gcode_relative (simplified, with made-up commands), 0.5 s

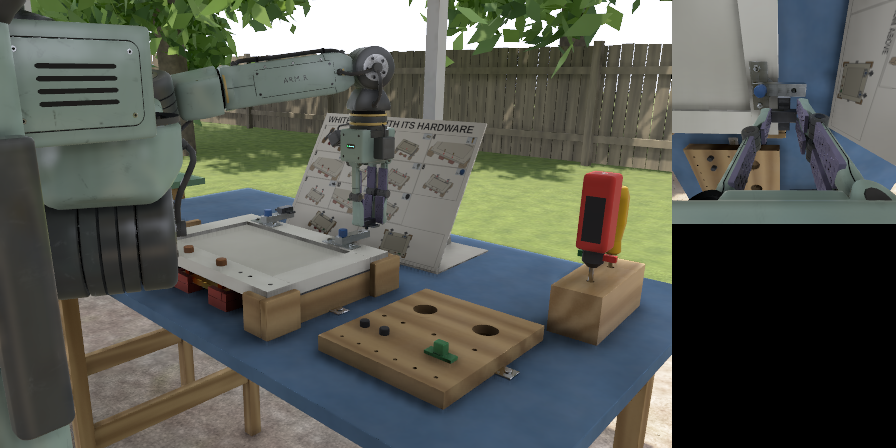R 741 149 121, -1 -1 -100, 100 1 -1, 31. Base. Camera 11 -501 360, 69 68 -26, 70 -71 0

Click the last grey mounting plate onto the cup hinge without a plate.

G91 G1 X10.3 Y23.9 Z-6.2 A0.0 B-0.2 C-0.5 S21.3
